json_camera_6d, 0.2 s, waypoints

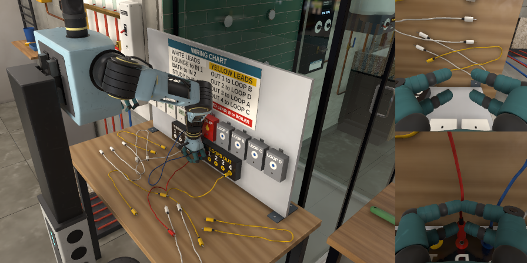R -18 138 1443, 0 87 49, -63 -38 67, 0, tips 19 -5 109, 19 6 108, -19 11 108, -19 -11 107. L -341 -103 1580, 2 86 50, -63 -38 68, 24, tips 19 20 109, 19 -20 109, -19 -20 109, -19 20 109. Base. Camera 884, 1 -87 -49
{"right": {"position": [-0.018, 0.138, 1.443], "rotation": [-0.775, 0.307, -0.553, -0.632, -0.382, 0.674], "gripper": 0.000, "thumb": [0.019, -0.005, 0.109], "index": [0.019, 0.006, 0.108], "middle": [-0.019, 0.011, 0.108], "ring": [-0.019, -0.011, 0.107]}, "left": {"position": [-0.341, -0.103, 1.580], "rotation": [-0.779, 0.328, -0.535, -0.627, -0.381, 0.679], "gripper": 0.024, "thumb": [0.019, 0.020, 0.109], "index": [0.019, -0.020, 0.109], "middle": [-0.019, -0.020, 0.109], "ring": [-0.019, 0.020, 0.109]}, "base": [0.000, 0.000, 0.000]}

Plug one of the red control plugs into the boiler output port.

{"right": {"position": [-0.013, 0.136, 1.446], "rotation": [-0.775, 0.314, -0.548, -0.632, -0.383, 0.674], "gripper": 0.000, "thumb": [0.019, 0.007, 0.097], "index": [0.019, -0.012, 0.090], "middle": [-0.019, -0.006, 0.093], "ring": [-0.019, 0.006, 0.092]}, "left": {"position": [-0.341, -0.103, 1.580], "rotation": [-0.779, 0.328, -0.535, -0.627, -0.381, 0.680], "gripper": 0.024, "thumb": [0.019, 0.021, 0.109], "index": [0.019, -0.021, 0.109], "middle": [-0.019, -0.021, 0.109], "ring": [-0.019, 0.020, 0.109]}, "base": [0.000, 0.000, 0.000]}
